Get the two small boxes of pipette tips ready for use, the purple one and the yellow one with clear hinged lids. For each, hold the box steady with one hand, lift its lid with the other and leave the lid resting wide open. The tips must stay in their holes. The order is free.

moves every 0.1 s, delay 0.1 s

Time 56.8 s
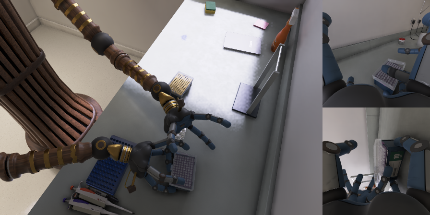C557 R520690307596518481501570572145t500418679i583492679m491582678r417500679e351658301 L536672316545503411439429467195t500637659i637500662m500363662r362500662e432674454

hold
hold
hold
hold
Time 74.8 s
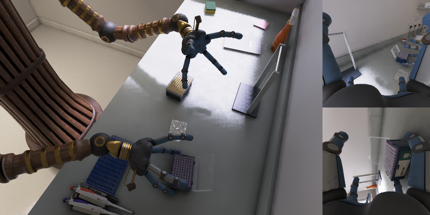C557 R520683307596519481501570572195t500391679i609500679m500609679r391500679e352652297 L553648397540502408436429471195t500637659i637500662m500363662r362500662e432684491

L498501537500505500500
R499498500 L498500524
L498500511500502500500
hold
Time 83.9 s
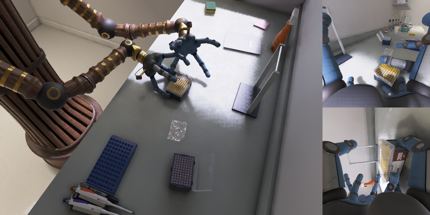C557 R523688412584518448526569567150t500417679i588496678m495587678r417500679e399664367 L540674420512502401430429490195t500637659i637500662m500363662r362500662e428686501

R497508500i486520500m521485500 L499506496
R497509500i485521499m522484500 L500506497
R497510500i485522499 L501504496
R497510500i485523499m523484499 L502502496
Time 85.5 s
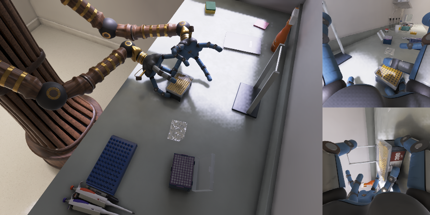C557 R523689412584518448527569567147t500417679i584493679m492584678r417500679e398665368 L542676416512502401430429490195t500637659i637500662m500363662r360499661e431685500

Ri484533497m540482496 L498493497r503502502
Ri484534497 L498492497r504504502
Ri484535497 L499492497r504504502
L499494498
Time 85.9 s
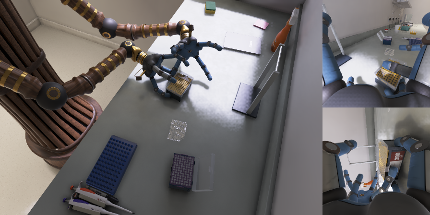C557 R523689412584518448527569567147t500417679i583493679m492584679r417500679e398665368 L542674415512503401429430490195t500637659i637500662m500363662r359498660e431685500

Ri484536497 L500494497r505504503
Rm540482496 L500496497r505501503
R498510500 Lr503499502
Ri483536497m540481496
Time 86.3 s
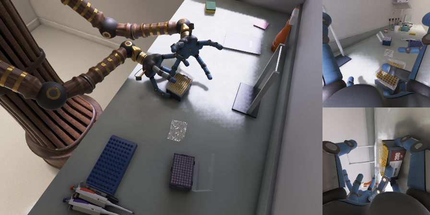C557 R523689412584518448527569567147t500417679i583493679m492584679r417500679e398665368 L542672415511503401430429490195t500637659i637500662m500363662r362503661e431684500

Lr503498502
hold
Ri483536496 Lr503498502
Lr503498502
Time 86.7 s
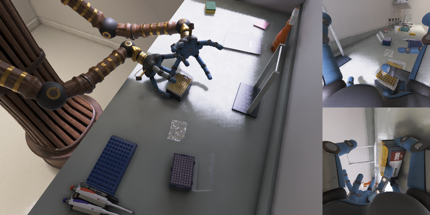C557 R523689412584518448527569567146t500417679i583493679m492583679r417500679e398665368 L541672415512503401430429490195t500637659i637500662m500363662r362502662e431684500

R497508500m540481495 L499499500499499499500r503498502
R498507500t500498500i485536497m540483496r498500500 L498499501r503497502
R498506500m540483496 L498497502e497503496
R497504500i485536497m540484496 L499494503499499499500e499501497
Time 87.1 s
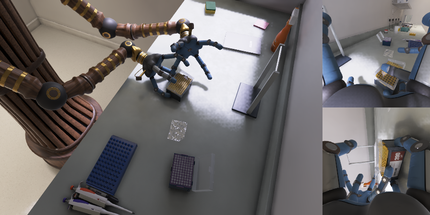C557 R523689412584518448527569567147t500417679i583493678m492583679r417500679e398665368 L541672415512502401430429490195t500637659i637500662m500363662r362501662e430685500

R498503499t500498500i487536497m540486496r497500500 L500492502
R498502500t500499500i486536497m539484496r498500500 L503490503
R498502500t500497500i488536497m536487497r496500500 L507487504
R497502500i487536497m536486497 L511483506r502500501
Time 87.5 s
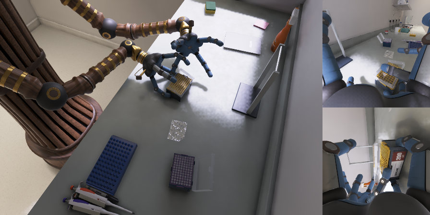C557 R523688412584518448527569567153t500414679i587496679m495587678r414500679e398664368 L542669417513501401430429490195t500637659i637500662m500363662r363499662e431685499

R497503500m536485497 L515482508500499500500r499501500
L517484509500498500500r498501499
Rm534482497 L518488508500497500500r498501499
Ri483533497 L519491506500496500500
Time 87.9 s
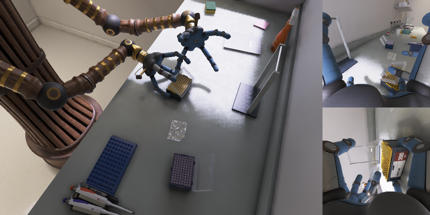C557 R523687411584518448527569567158t500412679i590499679m498590678r412500679e399664367 L548663420513501401430429490195t500637659i637500662m500363662r363499663e437680501

R497506500m534481497 L518492503500495499500
Ri482533497 L516493500500495499500
Rm534480497 L515494498500495500500
Ri481532497 L514494496500495500500
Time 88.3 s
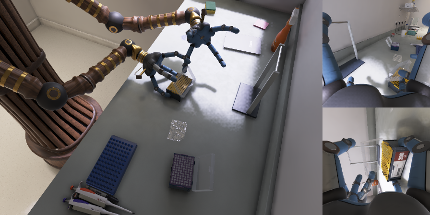C557 R523687411584518448527569567159t500412679i591500679m499591678r412500679e399664367 L558659422520501402431430485195t500637659i637500662m500363662r362500662e441676501

Ri481532496m534479497 L512495494500495500500
Ri480532496 L512495494500495500500
Rm534478497 L511495495500496500500
L510495495500497500500
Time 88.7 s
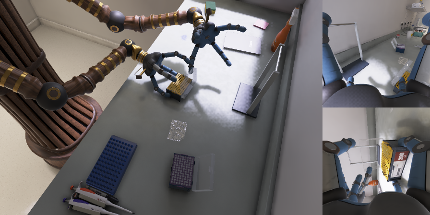C557 R523687411584518448527569567159t500412679i590500678m499591678r412500679e399664367 L564657420527501404432429481195t500637659i637500662m500363662r362500662e443674499

Ri479532497 L509497495500497500500
Rm534477497 L508499495500497500500
L506499495
Ri478532497m534476497 L504499496
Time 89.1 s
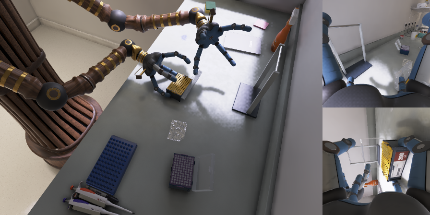C557 R523687411584518448527569567159t500412679i590500678m499590678r412500679e399664367 L569656418531501405433429478195t500637659i637500662m500363662r362500662e445672498

L502500498
Ri477532497
Rm534475497
L498499499
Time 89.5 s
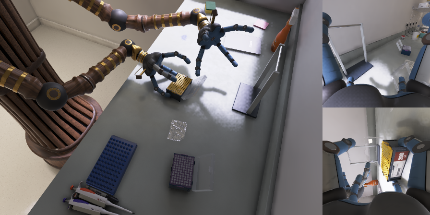C557 R523687411584518448527569567158t500412679i590500678m498590678r412500679e399664367 L571656417531501405433429478195t500637659i637500662m500363662r362500662e446670497

Ri476533497
Rm534474497
hold
R497505500t500498500i478533497m534476497r498500500 L499499501
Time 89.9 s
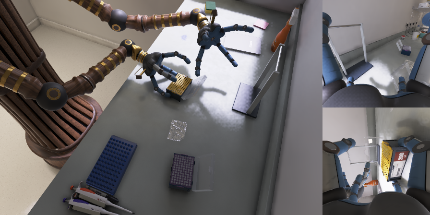C557 R523687411584518448527569567158t500412679i590500678m498590679r412500679e399664367 L571656417531501405433429477195t500637659i637500662m500363662r362500662e446670497

R498503500 L498497505
R498501500t500496500i480533498m534479498r496500500 L497495510
R498500500i480533498 L497493515
R498499500t500496500i481532498m533480498r496500500 L496491519
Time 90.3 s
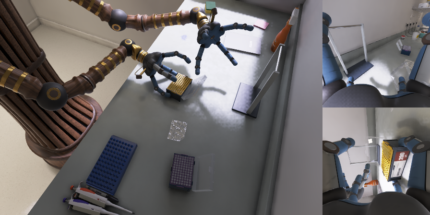C557 R523686412584518448527569567162t500410679i592501679m500591679r410500679e399664367 L571655419531501405433429477195t500637659i637500662m500363662r362500662e446671499

R497500500t500496500i481530499m531480499r496500500 L495487524
R497500500t500496500m530480499r496500500 L494485528
R497501500t500496499i481527499m528481499r496500499 L493484530e500499510
R497501500t500496500i481526500m527481500r496500500 L492483531e500498510
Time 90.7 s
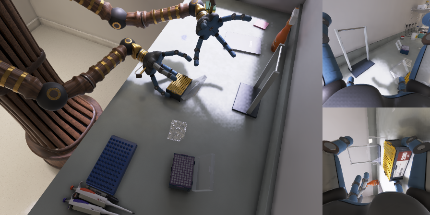C557 R523685412584518448527569567171t500405679i597505679m504596679r406500679e399663367 L569651428531501405433429477195t500637659i637500662m500363662r362500662e445671504

R497500500t500495500i483526500m526483500r495500500 L492482531
R497500500t500497500i482525500r497500500 L492481532
R497501500t500496500i485524501m525484501r496500500 L491480532
R498500500i484522501m523484501 L491479531
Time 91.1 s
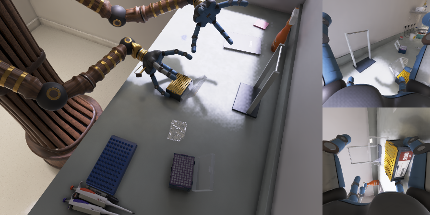C557 R523684411584518448527569567182t500399679i601509679m508600679r400500679e399663367 L566643445532501405433429477195t500637659i637500662m500363662r362500662e444672510

R498499500t500495500i487520502m522487502r495500500 L492481528
R498499500t500498500i485519502m520485501r497500500 L492483524
R498499499t500495500i488517503m518489502r495500500 L493486520
R498499499t500497500i487515503m516488502r497500500 L494488516
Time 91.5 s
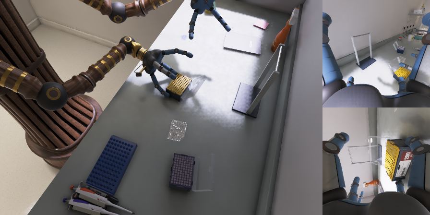C557 R523683412584518448526569567191t500394679i606511679m512604679r394500679e399663366 L563635458532501405433429477195t500637659i637500662m500363662r362500662e443670516

R498498499t500497500i488513503m514490502r497500500 L495490512
Ri487511503m512489502 L496493508
R498499499i487509503m510489502
R498498499i487507503m508489503
